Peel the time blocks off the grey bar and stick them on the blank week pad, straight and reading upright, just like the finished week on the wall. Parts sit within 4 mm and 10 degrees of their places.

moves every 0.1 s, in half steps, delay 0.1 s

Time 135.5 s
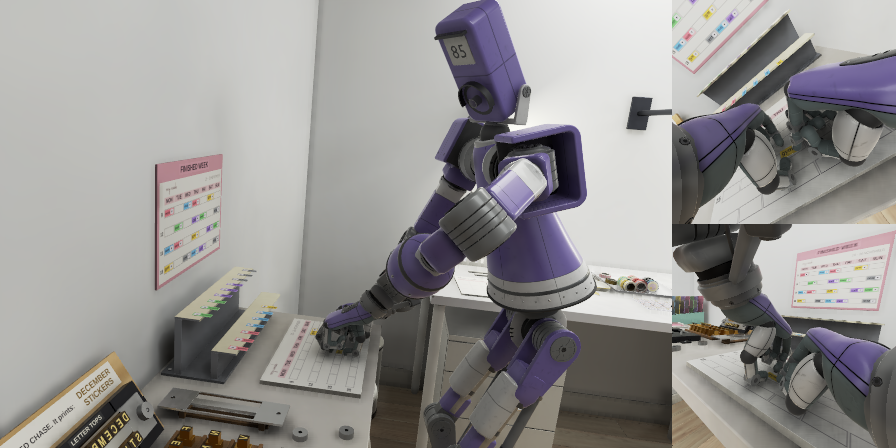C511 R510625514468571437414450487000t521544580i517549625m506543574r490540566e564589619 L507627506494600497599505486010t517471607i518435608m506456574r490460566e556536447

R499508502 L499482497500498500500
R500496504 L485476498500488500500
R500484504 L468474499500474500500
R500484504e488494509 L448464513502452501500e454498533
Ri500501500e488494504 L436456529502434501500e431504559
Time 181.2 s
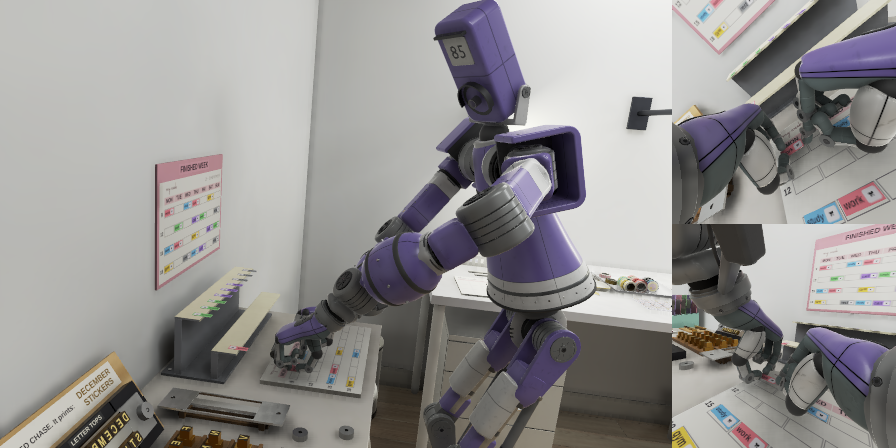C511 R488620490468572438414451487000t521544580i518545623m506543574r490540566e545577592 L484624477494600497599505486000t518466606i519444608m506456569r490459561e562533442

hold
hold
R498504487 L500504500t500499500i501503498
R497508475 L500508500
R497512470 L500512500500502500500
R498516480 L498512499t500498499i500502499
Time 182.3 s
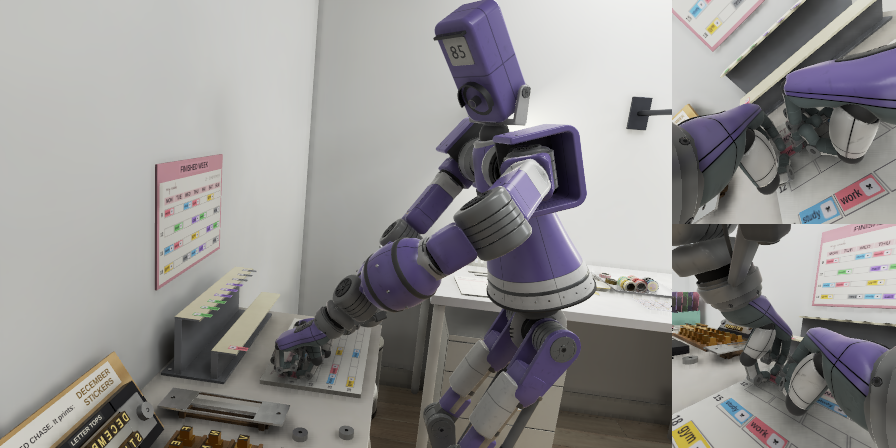C511 R487624485468572438414451487000t521544580i518545624m506543574r490540566e548577584 L484627477494600497599505485000t517466606i519444608m506457569r490459561e561535443

Ri499502501
Ri499502501
Ri499502501
hold
Lt500499500i500501500
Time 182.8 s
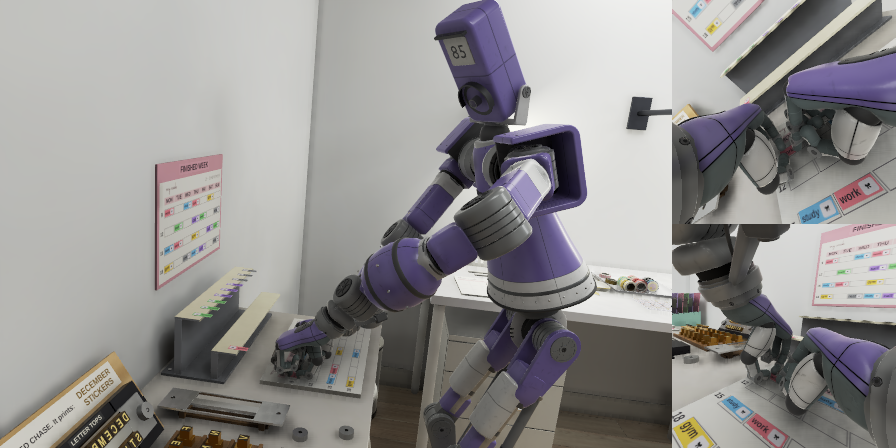C511 R487625485468571437414450487000t521544580i517547624m506543574r490540566e549577584 L484628477494600497599505485000t517465606i519444608m506457569r490459561e561535443

Ri500502500 Lt500501500i500499500
Lt500502500
Lt500503500i500498499
Ri499503501 Lt500504501i499497500
R497512501 Lt500506500i499492500m500500501r500500501
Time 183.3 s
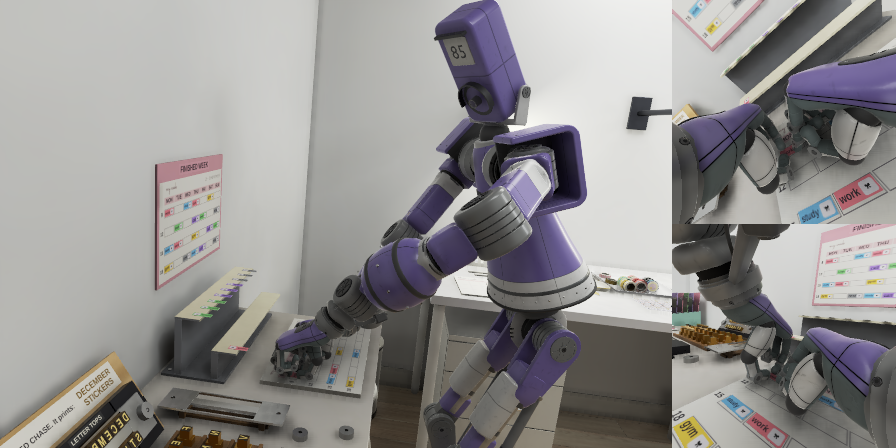C511 R487625485468571437414450487000t521544580i518547624m506543574r490540566e549577584 L484628477494600497599505485002t517467606i519443608m506457569r490459561e561535443

Lt500504500i499491500m500500502r500501503
Lt500501500m500501503r500501504
Li500498500m500500504
Li500501500r500500502
L504500498m500499502
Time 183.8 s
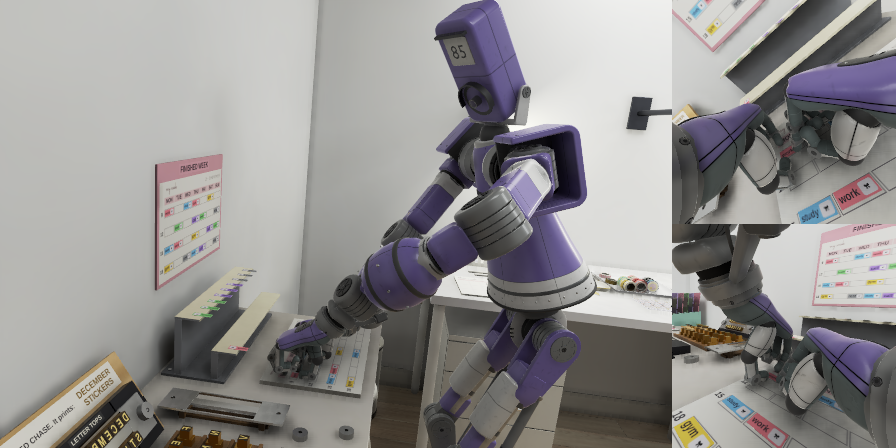C511 R487625485468571437414450487000t521544580i517548624m506543574r490540566e549577584 L484627477494600497599505485010t517471607i517434608m506457572r490460565e561535443

L507496497r500500501
L507490497m500500501
R496510502 L499482497500498500500
R496498502 L489482498500488500500e496488500
R497486505 L477480500502474501500
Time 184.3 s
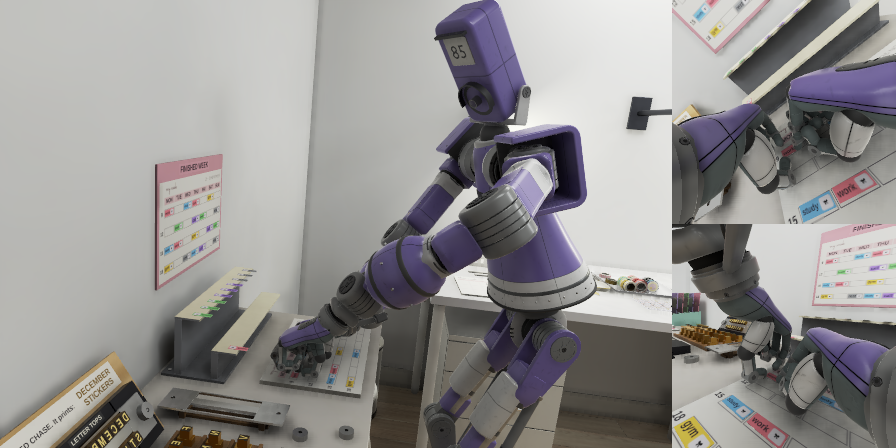C511 R488625485468571437414450487000t521544580i517548625m506543574r490540566e548578584 L485625477494600497599505486010t517470607i518435608m506457574r490460566e562533442

R497482512 L467476504502452501500
R501482522i499500500e487496532 L462466501502434501500
R505486538i500499500e487500548 L462458501502422501500
R507490554e489504564 L463456496502416501500
R510496565 L464456494500414500500
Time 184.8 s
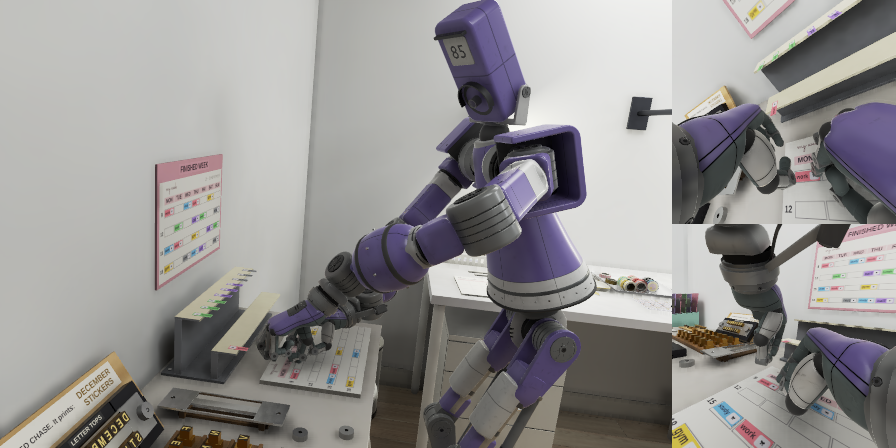C511 R488621491468572438414451487000t521544580i517548625m506543574r490540566e546578594 L477617477495600496593506536010t517470607i518435608m506457574r490460566e554534448

R510494565 L463458492500414500500e437502553
R508494563 L456470492500414500500e430506570
R508496563 L449486495501414503500e427514586
R508498563 L451506500501422503500
R510500565 L457518505500430500500
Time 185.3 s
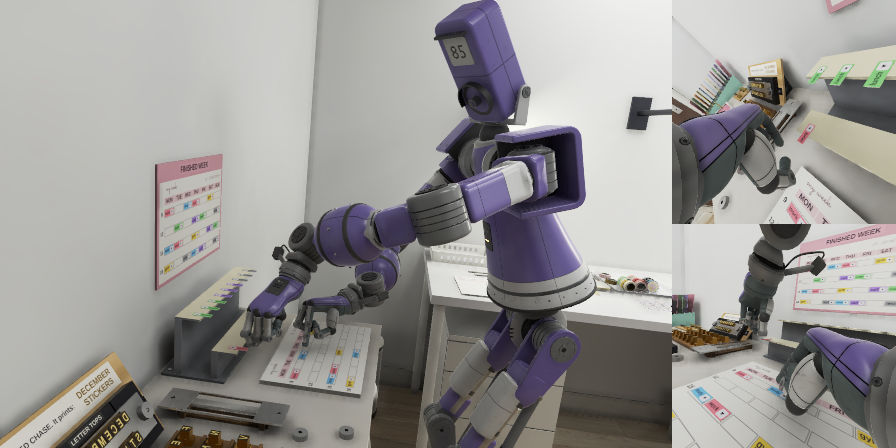C511 R490619506468572438414451487000t521544580i517548624m506543574r490540566e546579609 L467609475497600495550505586010t517470607i518435608m506457574r490460566e541536461

R509500559 L472522504500452500500
R508500552e505494550 L484518504500472500500
R506500536 L493516500
R503502523 L496516500
R501502510
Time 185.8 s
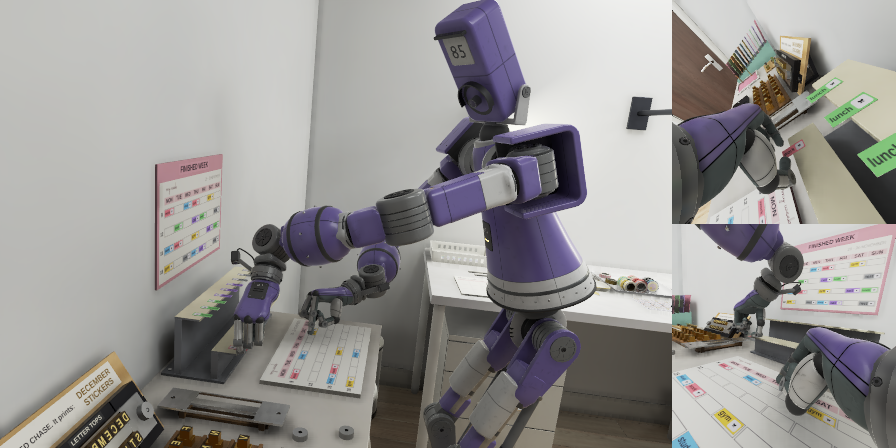C511 R492619520468572438414451487000t521544580i517548624m506543574r490540566e548578623 L461614476499600495513505599010t517470607i518435608m506457574r490460566e532542479

R501502505
hold
L500500500
Lt500498500i500503500
Lt500495500i500505500
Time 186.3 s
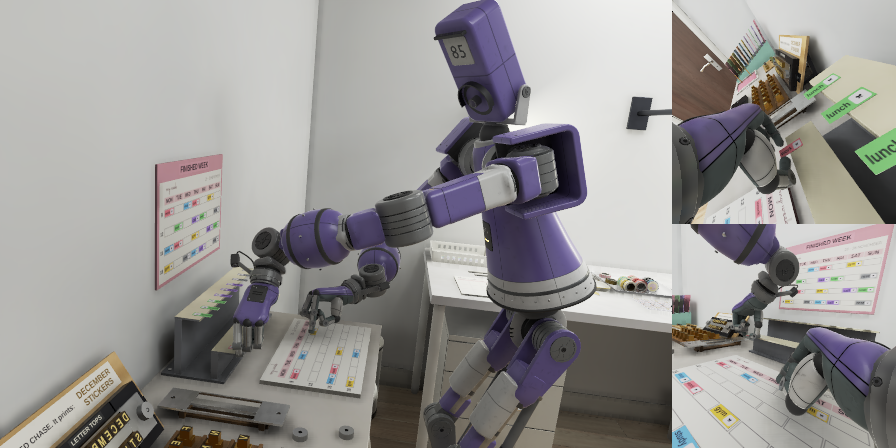C511 R492619521468572438414451487000t521544580i517548624m506543574r490540566e548578624 L461615476499600495514505599009t517470607i518436608m506457574r490460566e532542479

hold
Li500505500
Lt500503500i500505500
Li500505500
Lt500500499i500501499
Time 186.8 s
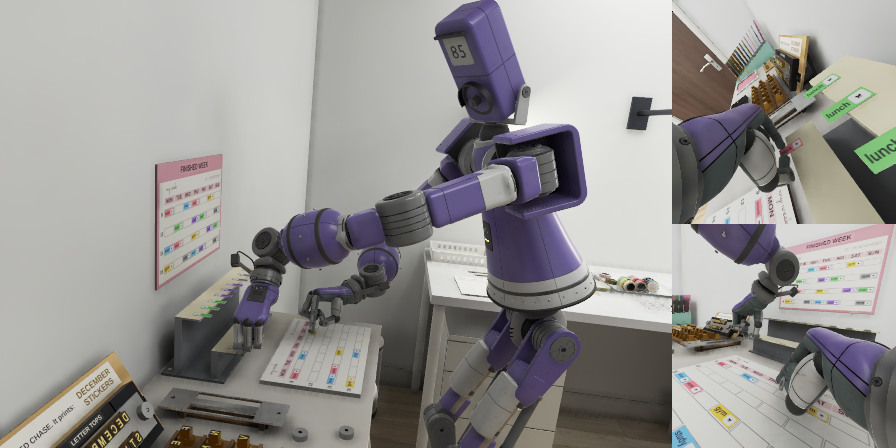C511 R492619521468572438414451487000t521544580i517548624m506543574r490540566e548578624 L461615475499600495514505599004t517469607i518442608m507457574r490460566e532542479

Li500501498m500500498r500500498
Lt501496499i501502499m500500497r500500497
L499496502m500500497
L501490503m500500497r500500497
L506484506500506500500i500503499m500500497r500499498
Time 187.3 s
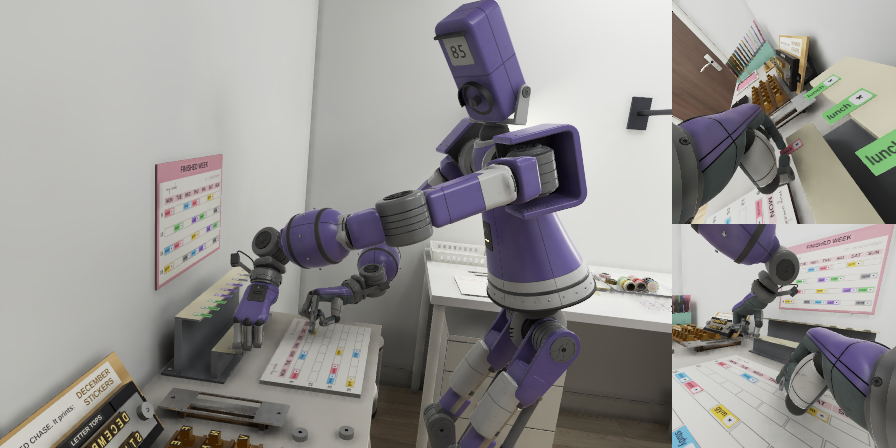C511 R492619521468572438414451487000t521544580i517548624m506543574r490540566e548578624 L461614476499600495514505599001t518466606i519444608m507457571r490460563e532542479

L514480511500518500500t500498499r500499498
R500498500 L529480525498536499500
L541482544498554499500e531476434
L548490560498568499500e534476436
L548500564498574499500e532482447
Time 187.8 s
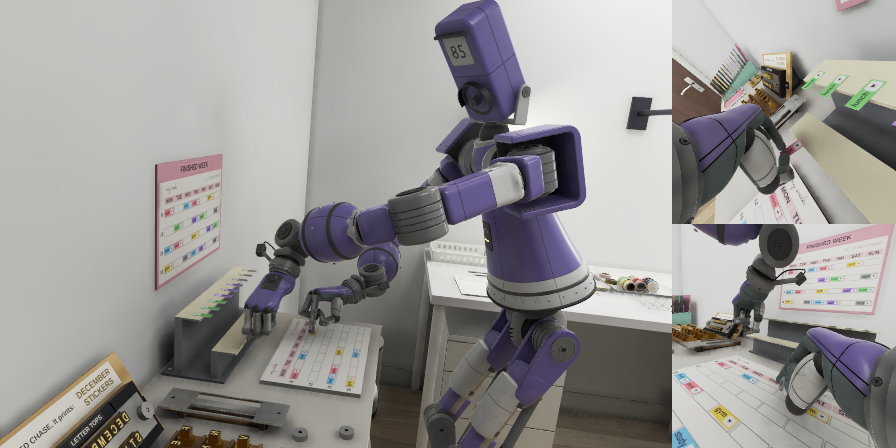C511 R492619521468572438414451487000t521544580i517548624m506543574r490540566e548578624 L468609484497600494547506588000t518466606i519444608m507457569r490459561e538537466

L546512570499578497500e531492456
R498500499 L543520568499578497500e528496465
L542530565499578497500e525502471
R500500500 L541538560499578497500e524504475
L538544549499576497500e523506477
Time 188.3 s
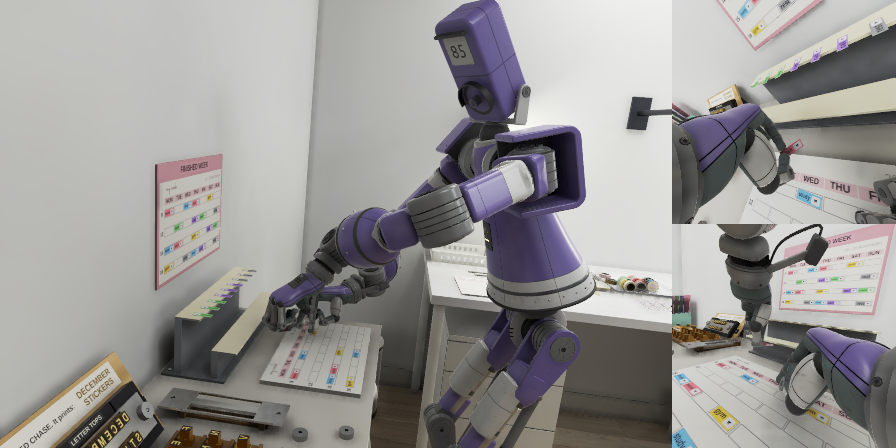C511 R492619521469572438414451487000t521544580i517548624m506543574r490540566e548578624 L479615501496600495593506537000t518466606i519444608m507457569r490459561e544536457

R499500502 L537542539500574500500e523502477
L536540529501562498500
L532530520501548498500
R500500500 L525522513500530500500
L517514506500514500500
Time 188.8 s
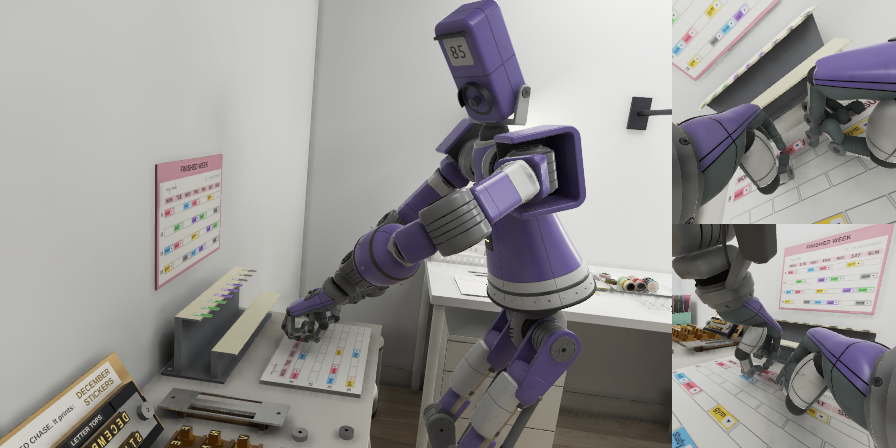C511 R492619521468572438414451487000t521544580i517548624m506543574r490540566e548578624 L487623508494600497599505490000t518466606i519444608m507457569r490459561e548537453

L508506502
hold
hold
R498506485 L500504500
R496510472 L497508501
R497514470 L497512501500502500500
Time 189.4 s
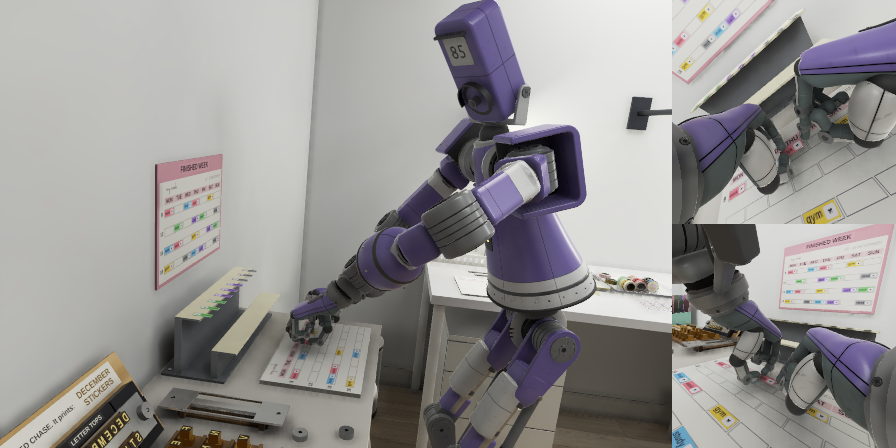C511 R492620520469572438414451487000t521544580i517548624m506543574r490540566e548579621 L489625509494600497599505487000t518466606i519444608m507457569r490459561e549538453

R498516480 L497512501
R498518492 L502512501500502500500
R500518500 L502508501500502500500
R501520503e503502495
R501518503
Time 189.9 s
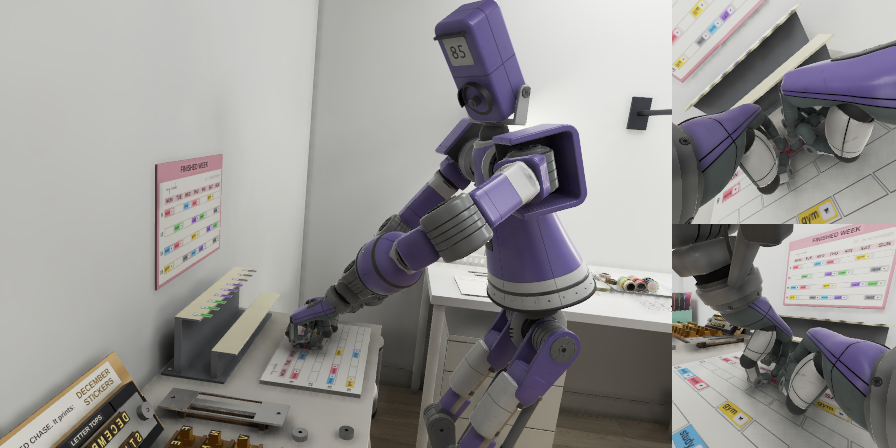C511 R491624516469572438414451487000t521544580i517548625m506543574r490540566e549580618 L488628509494600497599505485000t518466606i519444608m507457569r490459561e549539453

R501518503
L498500499
hold
Ri500498499
hold
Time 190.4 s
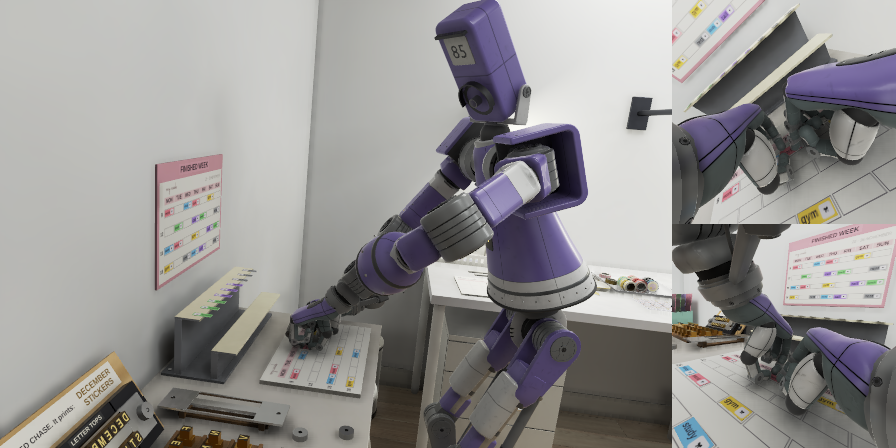C511 R491625516468571437414450487000t521544580i517549625m506543574r490540566e549581618 L488628509494600497599505485000t518465606i519444608m507457569r490459561e549539453

Ri500497499
hold
L497500498
Ri501496499
hold
